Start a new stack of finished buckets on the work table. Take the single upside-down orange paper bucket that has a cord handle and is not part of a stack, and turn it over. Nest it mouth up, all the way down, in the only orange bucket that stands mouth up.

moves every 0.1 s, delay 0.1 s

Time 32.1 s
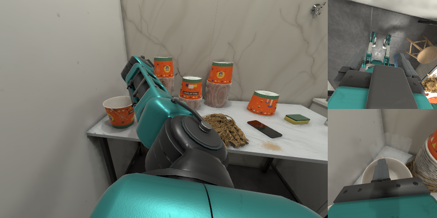C526 R454550468456549575586500551000e480518354 L426545241500600500516500599094e421501168

R498517505
R499510503
hold
hold
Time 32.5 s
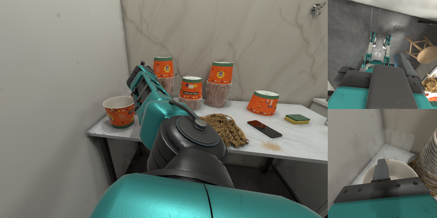C526 R453557471455548575586500551000e483524356 L426545241500600500516500599094e421501168

hold
hold
hold
hold
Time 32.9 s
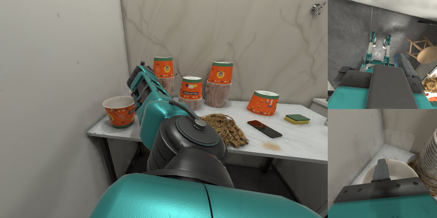C526 R454557471455548575586500551000e483525356 L426545241500600500516500599094e421501168

hold
hold
hold
hold
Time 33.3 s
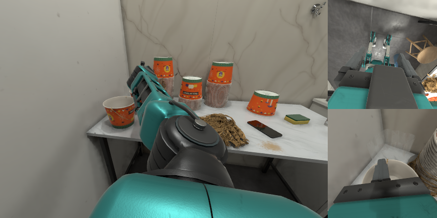C526 R454557471455548575586500551000e483525356 L426545241500600500516500599094e421501168

hold
hold
hold
hold
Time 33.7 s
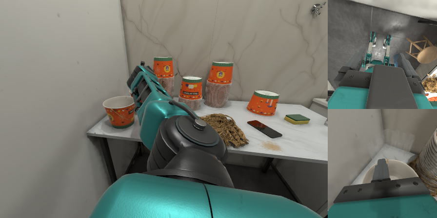C526 R454557471455548575586500551000e483525356 L426545241500600500516500599094e421501168

hold
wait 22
R500500500500499500514
hold
hold
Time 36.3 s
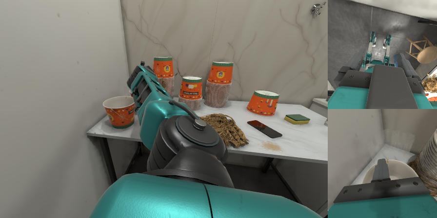C526 R454557471455548575586500551000e483525356 L426545241500600500516500599094e421501168

hold
R499500499500500499518
R496500492497500496500
R492500485493500493500
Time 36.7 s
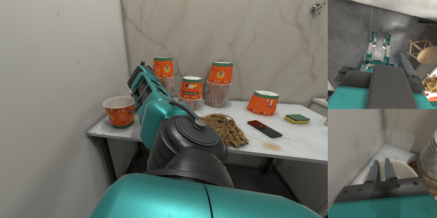C526 R453557470455549575586500552023e483525356 L426545241500600500516500599094e421501168

R491500482492500491500
R492501482492500490500
R492501481492499490500
R492500481491499491500
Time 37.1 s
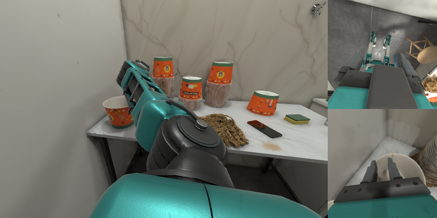C526 R450557463462562569585494552032e475520352 L426545241500600500516500599094e421501168

R492500481491500491500
R493500482492500490500
R493500481492500490500
R493501482492499491500
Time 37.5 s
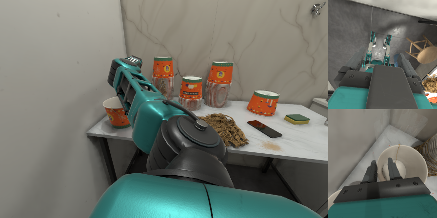C526 R447557455471575560584489554032e470518349 L426545241500600500516500599094e421501169

R495500489495499495500
R499500497498500498500
R500500500
hold
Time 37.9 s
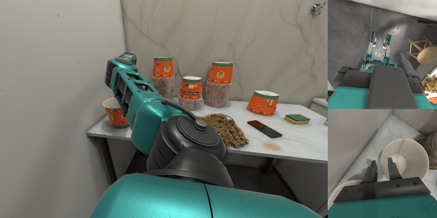C526 R445557450478581554582486555032e469518348 L426545241500600500516500599094e421501168

hold
hold
hold
hold
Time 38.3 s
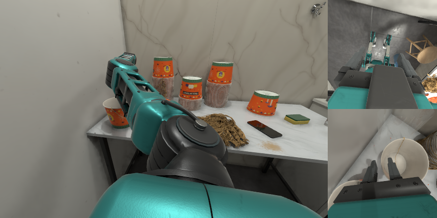C526 R445557450478581554582486555032e469518348 L426545241500600500516500599094e421501168

hold
hold
hold
hold
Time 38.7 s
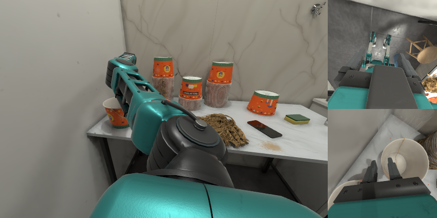C526 R445557450478581554582486555032e469518348 L426545241500600500516500599094e421501168

hold
hold
hold
R500509500
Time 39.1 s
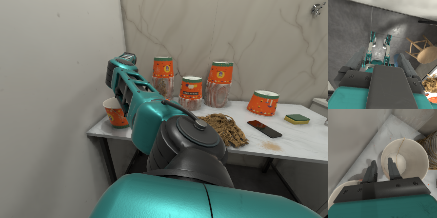C526 R445557450478581554582486555032e469518348 L426545241500600500516500599094e421501168

R500518499500500500488
R499521499
R499518499
R501511500
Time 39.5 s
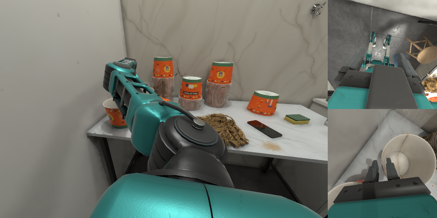C526 R445564450478581554582486555020e467521347 L426545241500600500516500599094e421501168

R501504500
hold
R499500500500500500480
hold
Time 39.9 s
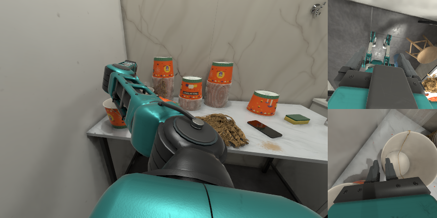C526 R445566450478581554582486555015e466522347 L426545241500600500516500599094e421501168

hold
hold
hold
hold
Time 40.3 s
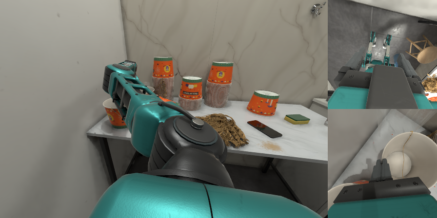C526 R445566450478581554582486555004e466522347 L426545241500600500516500599094e421501168

R500497499
R499484496
R497470493
R496462490
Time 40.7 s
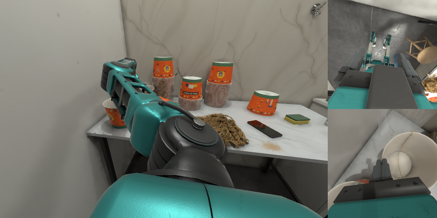C526 R444562448478581554582486555004e466520346 L426545241500600500516500599094e421501168

R495460489
R494457486
R493455484
R491457481
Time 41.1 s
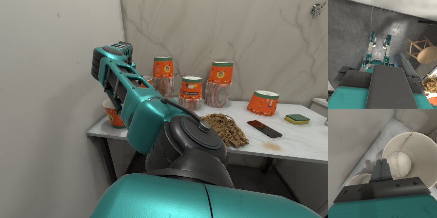C526 R442543443478581554582486555004e464511342 L426545241500600500516500599094e421501168

R490463477
R488470472
R487476470
R492487480
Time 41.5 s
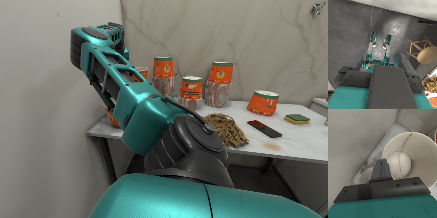C526 R437528432478581554582486555004e459501333 L426545241500600500516500599094e421501169

hold
hold
hold
hold
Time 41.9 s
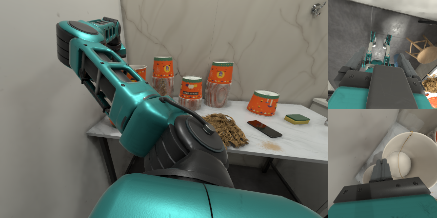C526 R436526428478581554582486555004e456499328 L426545241500600500516500599094e421501168

R499500500
hold
hold
hold
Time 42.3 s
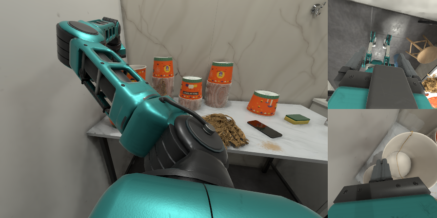C526 R436526428478581554582486555004e456499328 L426545241500600500516500599094e421501168

R492500482
R484501465500500501500
R480500458
R482503459
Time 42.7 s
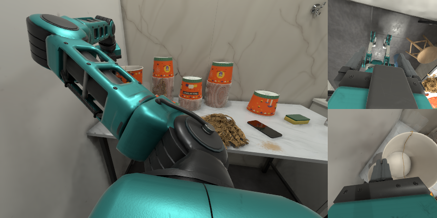C526 R431526419477581554582487555004e451498320 L426545241500600500516500599094e421501169

R483505462499500500500
R484508466
R488515474
R492522483
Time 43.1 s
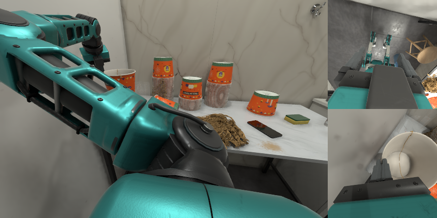C526 R424529403477581554582487555004e443499303 L426545241500600500516500599094e421501169

R496529491
R499534497
R500536500
R500535500
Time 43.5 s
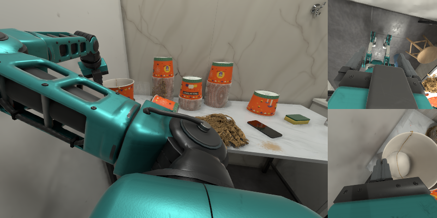C526 R423542399477581554582487555004e439504297 L426545241500600500516500599094e421501168

R500531500
R500527500
R500523500
R500520499
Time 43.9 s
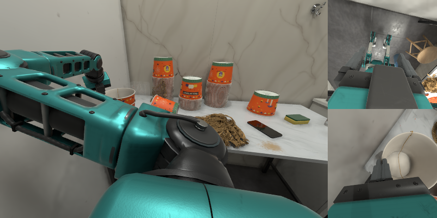C526 R423556399477581554582487555004e437510296 L426545241500600500516500599094e421501168

R500518500
R500516500
R500510500
hold
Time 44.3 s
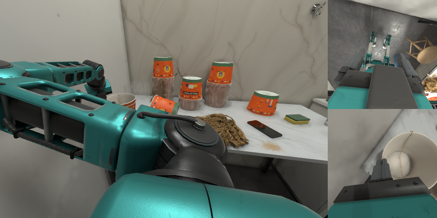C526 R423563399477581553582487555004e436514296 L426545241500600500516500599094e421501168

hold
hold
hold
hold
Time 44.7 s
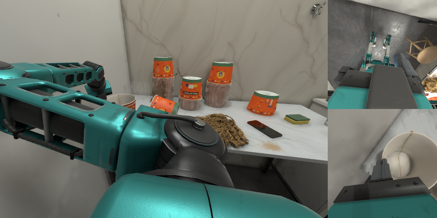C526 R423563399477581554582487555004e436514296 L426545241500600500516500599094e421501168

hold
hold
hold
hold
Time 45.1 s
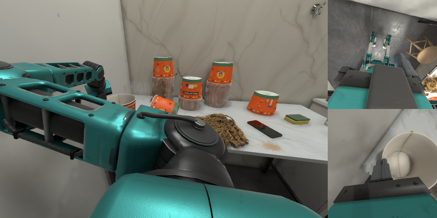C526 R423563399477581553582487555004e436514296 L426545241500600500516500599094e421501168

hold
hold
R500500500500500500516
hold
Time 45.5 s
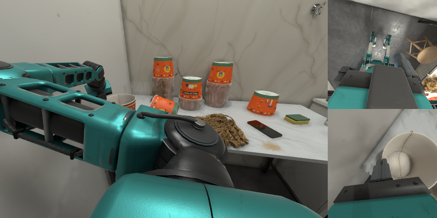C526 R423563399477581553582487555004e436514296 L426545241500600500516500599094e421501168

hold
hold
hold
hold
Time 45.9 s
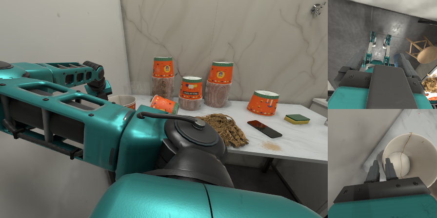C526 R423563399477581553582487555020e436514296 L426545241500600500516500599094e421501168

R500498500500500500520
R501486499
R503473498500500500540
R505467495500500500540
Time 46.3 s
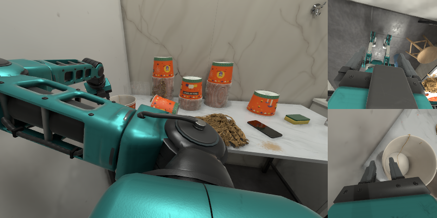C526 R423559399477581554582487555043e436513296 L426545241500600500516500599094e421501168

R508466493500500500540
R510464491500500500538
R512463489
R513464488
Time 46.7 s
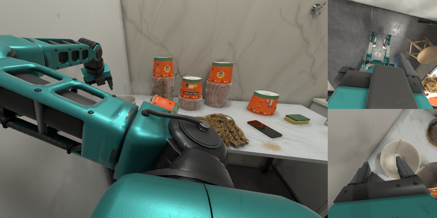C526 R427543396477581554582487555079e438506293 L426545241500600500516500599094e421501168

R512466490
R507479494
hold
hold
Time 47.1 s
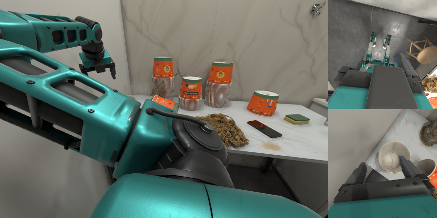C526 R431532392477581554582487555094e441499290 L426545241500600500516500599094e421501169

hold
R500500500
hold
hold
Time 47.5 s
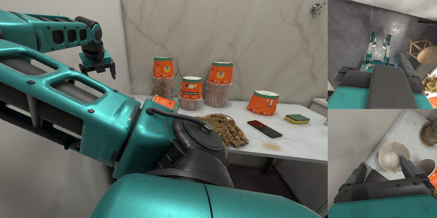C526 R431532392477581554582487555094e441499290 L426545241500600500516500599094e421501168

hold
hold
hold
hold
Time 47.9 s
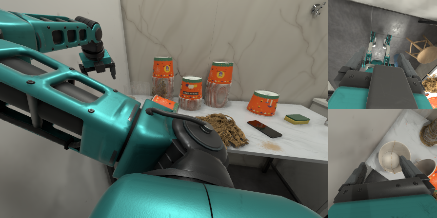C526 R431532392477581554582487555094e441499290 L426545241500600500516500599094e421501168

hold
hold
hold
hold
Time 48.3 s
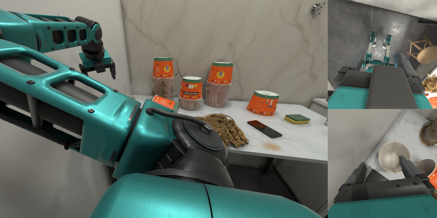C526 R431532392477581554582487555094e441499290 L426545241500600500516500599094e421501168

done
